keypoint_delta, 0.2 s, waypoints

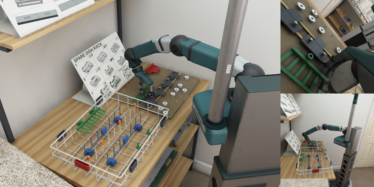R 28 964 1343, -13 99 -7, 85 7 -53, 18, tips 15 31 124, 23 63 125, 7 63 125. Base. Camera 998, 0 58 81, 100 0 0

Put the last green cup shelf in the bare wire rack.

R495506503504501497497500502t500500500i500500500m500500500 B500500500
